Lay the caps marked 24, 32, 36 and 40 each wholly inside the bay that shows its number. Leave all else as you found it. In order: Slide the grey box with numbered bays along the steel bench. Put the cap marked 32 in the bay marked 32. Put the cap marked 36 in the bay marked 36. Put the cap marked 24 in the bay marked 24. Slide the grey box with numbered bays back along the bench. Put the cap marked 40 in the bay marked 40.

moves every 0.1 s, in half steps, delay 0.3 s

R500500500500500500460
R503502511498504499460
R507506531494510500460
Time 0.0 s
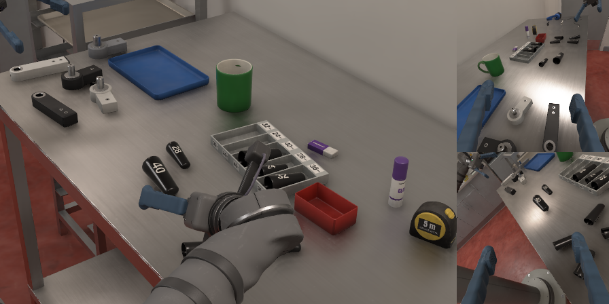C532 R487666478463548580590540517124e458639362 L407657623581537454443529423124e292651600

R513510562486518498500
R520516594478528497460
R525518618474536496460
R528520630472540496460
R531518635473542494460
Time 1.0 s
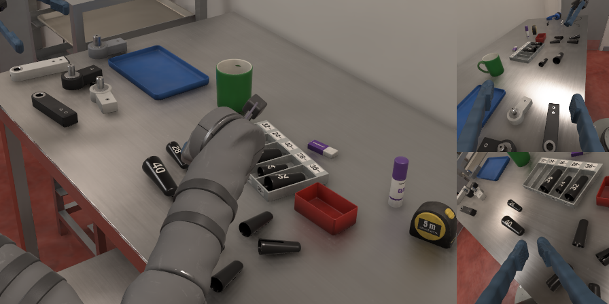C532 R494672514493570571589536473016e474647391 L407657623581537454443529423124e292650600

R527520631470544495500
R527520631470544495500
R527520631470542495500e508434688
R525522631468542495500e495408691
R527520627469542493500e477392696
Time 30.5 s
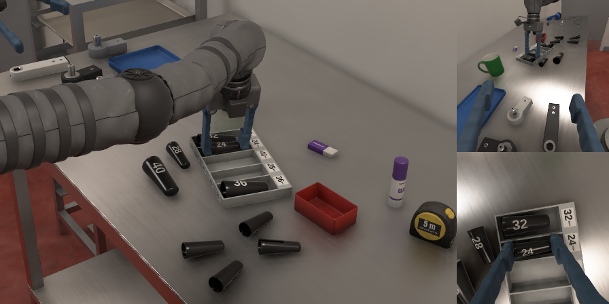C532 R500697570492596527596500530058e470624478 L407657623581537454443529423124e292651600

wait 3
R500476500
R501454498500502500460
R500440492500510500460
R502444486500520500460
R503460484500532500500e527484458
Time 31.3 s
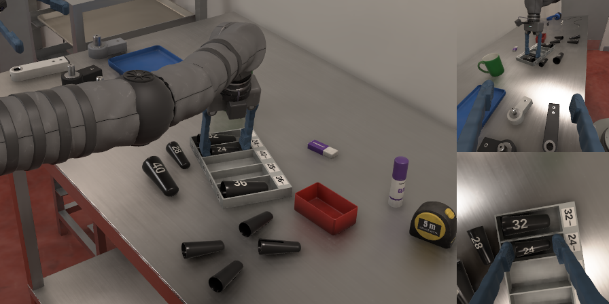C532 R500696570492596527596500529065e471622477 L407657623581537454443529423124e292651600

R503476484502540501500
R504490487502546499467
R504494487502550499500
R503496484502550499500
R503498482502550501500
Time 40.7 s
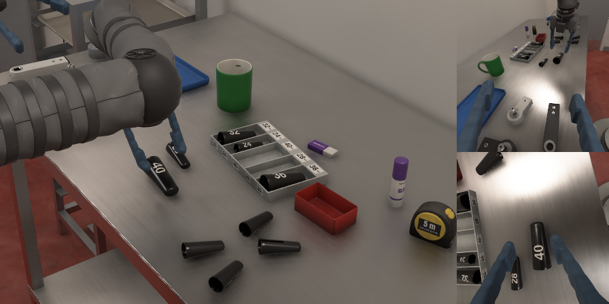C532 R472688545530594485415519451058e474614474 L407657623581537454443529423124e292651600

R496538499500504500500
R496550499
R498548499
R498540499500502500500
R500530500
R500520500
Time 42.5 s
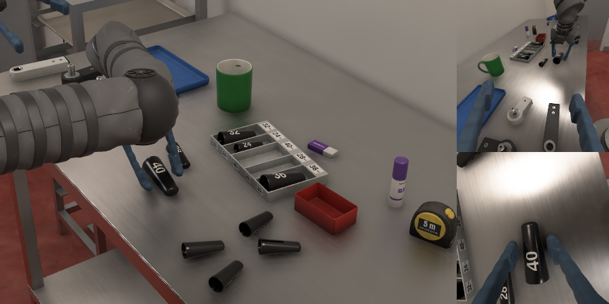C532 R471699545529594485414519453034e472622475 L407657623581537454443529423124e292651600

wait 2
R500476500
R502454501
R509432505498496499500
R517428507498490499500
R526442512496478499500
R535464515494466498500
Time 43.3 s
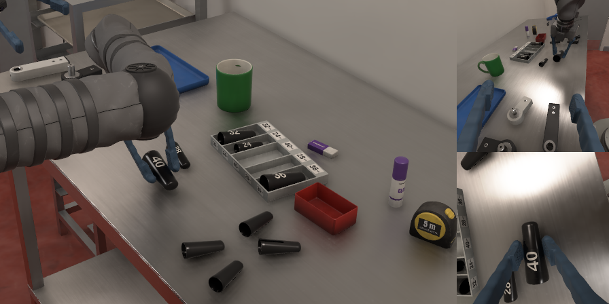C532 R472693545530594485414519453032e473618475 L407657623581537454443529423124e292651600

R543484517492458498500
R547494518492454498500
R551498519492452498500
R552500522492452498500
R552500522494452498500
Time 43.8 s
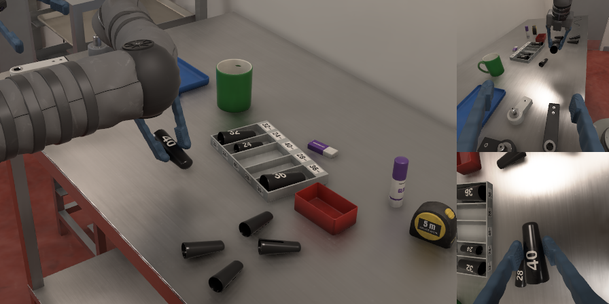C532 R479686548533594488427517433032e473611475 L407657623581537454443529423124e292651600

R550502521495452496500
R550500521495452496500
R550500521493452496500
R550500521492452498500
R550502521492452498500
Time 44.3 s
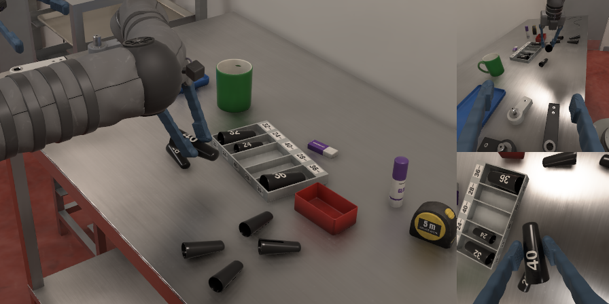C532 R490686552538593496455514412032e474610474 L407657623581537454443529423124e292651600

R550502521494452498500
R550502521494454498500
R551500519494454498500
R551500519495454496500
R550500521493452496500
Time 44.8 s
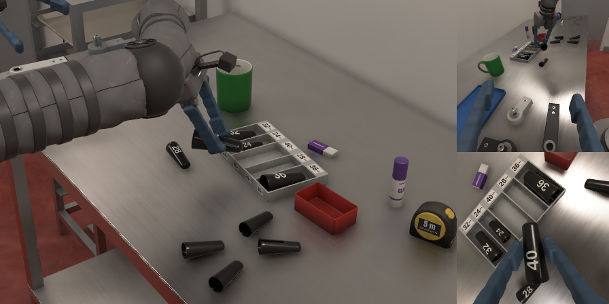C532 R500686557539592504488509401032e475610472 L407657623581537454443529423124e292651600

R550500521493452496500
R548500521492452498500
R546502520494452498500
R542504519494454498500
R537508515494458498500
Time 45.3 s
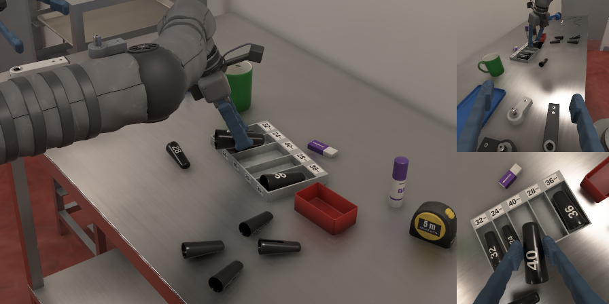C532 R511686561538592512522503403032e475611472 L407657623581537454443529423124e292651600

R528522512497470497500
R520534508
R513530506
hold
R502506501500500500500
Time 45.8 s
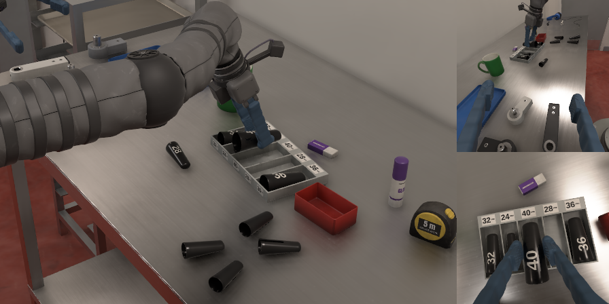C532 R518689564534592518547500412032e475615473 L407657623581537454443529423124e292651600

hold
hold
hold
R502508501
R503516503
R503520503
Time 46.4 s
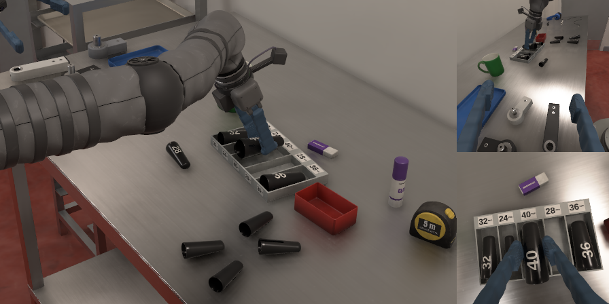C532 R519691564535592518548500412032e474616473 L407657623581537454443529423124e292651600

R501518502
R502512501
R500510500500500500510
R500504500500500500506
hold
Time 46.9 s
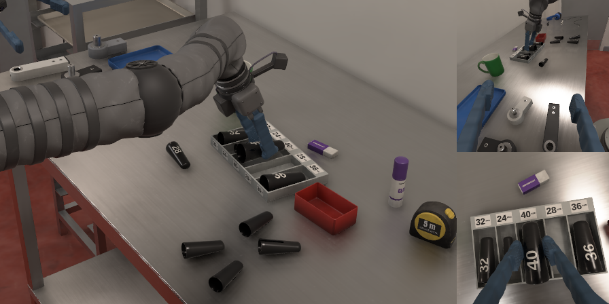C532 R519695565534592518548500412032e474619474 L407657623581537454443529423124e292651600

R500500500
hold
hold
hold
hold
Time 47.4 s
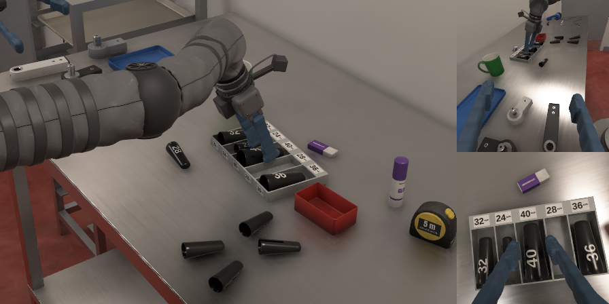C532 R519695565534592518548500412039e473619474 L407657623581537454443529423124e292651600

R500482500
R500462500
R497436497
R492422491500500500540
R480412477500500500540
R467412459500500500540
R455416447499500502540
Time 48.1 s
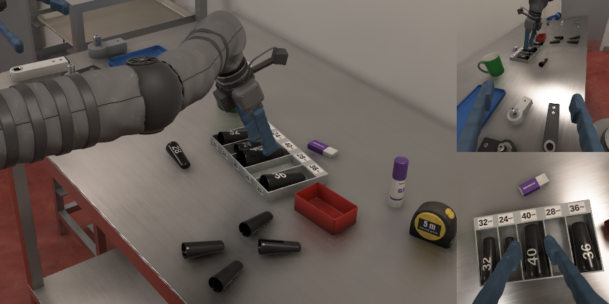C532 R519688565535592518548500412039e475613473 L407657623581537454443529423124e292651600

R449424441499500502500
R455440449
R464456460
R480476475
R491488489
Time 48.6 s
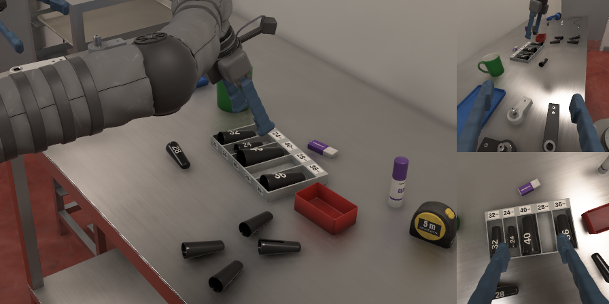C532 R511671556535592519548500412079e481600460 L407657623581537454443529423124e292651600

hold
hold
hold
hold
hold
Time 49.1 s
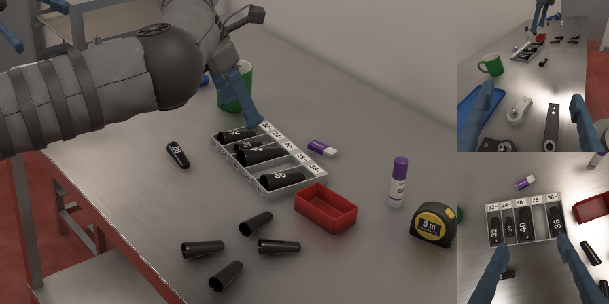C532 R508667552534592519548500412080e482598457 L407657623581537454443529423124e292651600

hold
hold
hold
hold
hold
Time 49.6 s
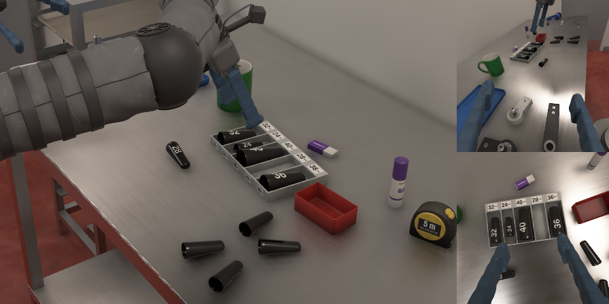C532 R508667552534592519548500412080e482598457 L407657623581537454443529423124e292651600

hold
hold
hold
hold
hold
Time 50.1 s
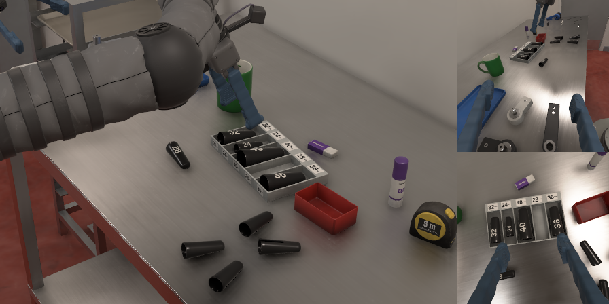C532 R508667552534592519548500412080e482598457 L407657623581537454443529423124e292651600

done
